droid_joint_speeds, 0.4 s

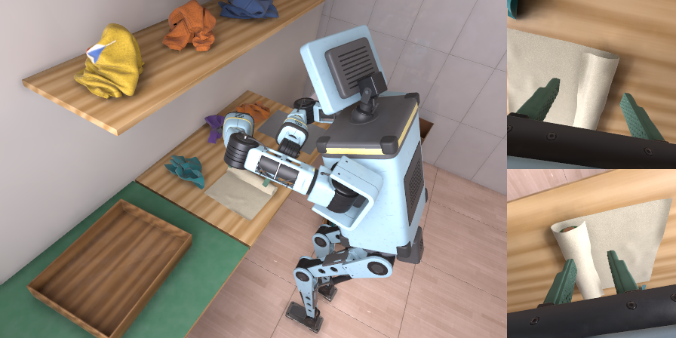R joints 100 -1 -90 108 -121 100 107, 370 84 108, 26 1 -97, 2 100 1, 43. L joints 124 13 -113 80 100 -71 61, 549 55 106, 0 1 -100, -6 -100 -1, 84. Torso joints 397. Base. Camera -8 1037 1149, 31 -65 -69, -85 -52 10

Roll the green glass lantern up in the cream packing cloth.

[-0.01, 0.55, 0.02, 0.46, -0.14, -0.42, -0.49, 0.49, 0.00, 0.00, 0.00, 0.00, 0.00, 0.00, 0.00, 0.24, 0.000, 0.000, 0.000, 0.000]
